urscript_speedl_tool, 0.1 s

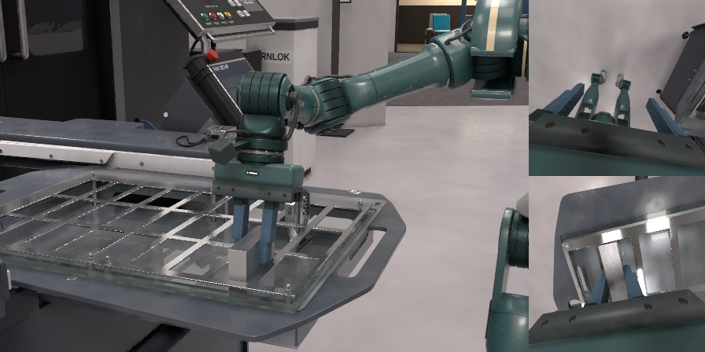R -17 327 846, -9 98 -20, -93 -1 37, 25. L 486 144 854, 0 100 0, -93 0 37, 110. Camera 411, 0 25 97, 100 0 0

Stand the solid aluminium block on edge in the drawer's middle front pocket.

speedl(in_tool([0.013, -0.001, -0.059, 0.00, 0.00, 0.00]), a=5) # right
rq_move(255) # right
speedl(in_tool([0.000, 0.000, 0.000, 0.00, 0.00, 0.00]), a=5) # left
rq_move(0) # left
